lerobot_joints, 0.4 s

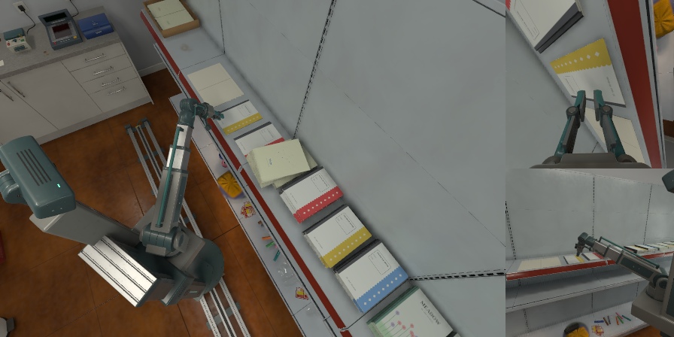R joints -23 113 85 85 -27 -84 -24, 719 167 90, 59 -25 -77, -48 65 -58, 13. Torso joints 679. Base. Camera 93 -460 1115, 39 25 -89, 55 -83 1
{"j1.pos": -22.7, "j2.pos": 112.9, "j3.pos": 84.7, "j4.pos": 84.7, "j5.pos": -27.4, "j6.pos": -83.5, "j7.pos": -24.2, "grip.pos": 14, "t1.pos": 679.2, "forward.pos": 0.0, "left.pos": 0.0, "turn_left.pos": 0.0}

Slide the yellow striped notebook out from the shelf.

{"j1.pos": -20.9, "j2.pos": 110.2, "j3.pos": 103.2, "j4.pos": 103.2, "j5.pos": -38.9, "j6.pos": -71.5, "j7.pos": -42.2, "grip.pos": 0, "t1.pos": 679.2, "forward.pos": 0.0, "left.pos": 0.1, "turn_left.pos": 0.0}
